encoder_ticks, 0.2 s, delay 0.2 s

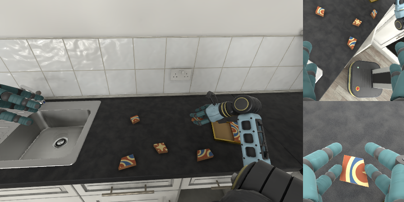R joints -12 27 59 118 63 -92 57, 385 -526 84, 72 9 -69, 12 -99 0, 31, tips 19 -24 131, 19 24 131, -19 25 131, -19 -25 131. L joints 97 27 -70 64 -49 89 -122, 518 22 310, -21 -75 -63, -94 -3 34, 112, tips 19 66 131, 19 -66 131, -19 -66 131, -19 66 131. Torso joints 606. Base. Camera 123 -54 520, 65 -49 -58, -60 -80 0
1912,2354,2716,3386,2764,996,2701,31,19,-24,131,19,24,131,-19,25,131,-19,-25,131,3150,2353,1254,2781,1493,3062,662,112,19,66,131,19,-66,131,-19,-66,131,-19,66,131,606,0,0,2048

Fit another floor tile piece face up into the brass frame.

1901,2292,2714,3475,2592,1044,2877,31,19,-23,131,19,24,131,-19,16,129,-19,-16,129,3149,2353,1254,2781,1493,3062,662,112,19,66,131,19,-66,131,-19,-66,131,-19,66,131,606,0,0,2048
